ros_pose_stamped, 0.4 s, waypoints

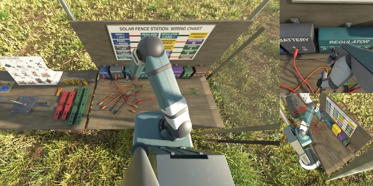R 511 306 139, -10 59 -80, 85 -37 -38, 16, tips 17 25 106, 17 68 107, 7 43 74. Base. Head 0 64. Camera 2 173 899, 44 0 -90, 0 -100 0
pose: {position: {x: 0.5105, y: 0.3059, z: 0.1387}, orientation: {x: -0.821, y: -0.475, z: -0.111, w: 0.297}}
gripper: {position: 0.0161}
thumb: {thumb_x: 0.0167, thumb_y: 0.0247, thumb_z: 0.1063}
index: {index_x: 0.0171, index_y: 0.0683, index_z: 0.1074}
middle: {middle_x: 0.0066, middle_y: 0.0434, middle_z: 0.0739}
base: {forward: 0.0000, left: 0.0000, turn_left: 0.000}
head: {pan: 0.001, tilt: 1.116}

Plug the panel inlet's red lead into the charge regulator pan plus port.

pose: {position: {x: 0.4932, y: 0.1837, z: 0.1291}, orientation: {x: -0.756, y: -0.628, z: -0.080, w: 0.164}}
gripper: {position: 0.0162}
thumb: {thumb_x: 0.0167, thumb_y: 0.0248, thumb_z: 0.1063}
index: {index_x: 0.0167, index_y: 0.0682, index_z: 0.1074}
middle: {middle_x: 0.0066, middle_y: 0.0434, middle_z: 0.0740}
